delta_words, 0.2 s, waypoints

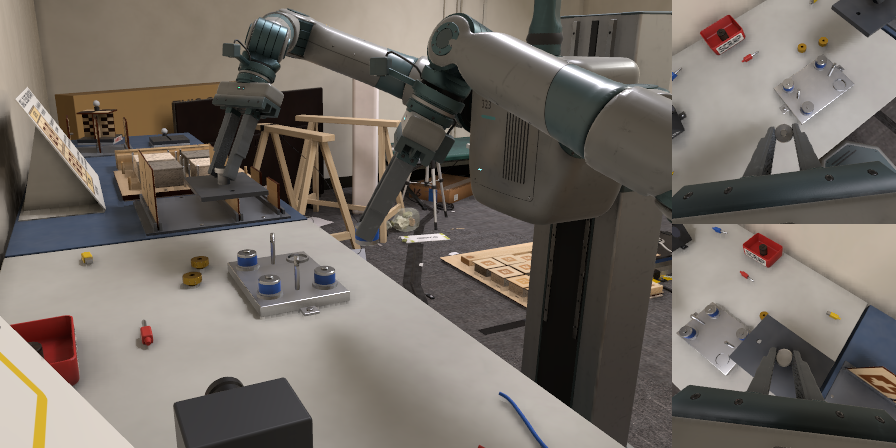R -205 218 1054, -30 87 -40, -79 0 61, 29. L 42 238 776, -45 89 4, 9 0 100, 31. Base. Camera 371, 0 29 96, 100 1 0

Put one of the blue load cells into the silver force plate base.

R up 1 tipaway 0 close 29 L left 35 up 1 away 58 tipaway 0 close 31 B500500500
